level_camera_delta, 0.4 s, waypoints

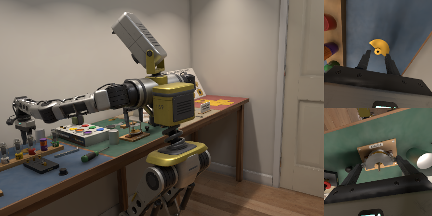R -168 413 1546, 5 100 -3, -61 0 -79, 100. L -703 462 1408, 1 100 0, -82 0 58, 42. Base. Camera 501, -1 21 98, 100 4 0

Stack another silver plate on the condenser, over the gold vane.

R499511500501500502492 L500500500 B500500500
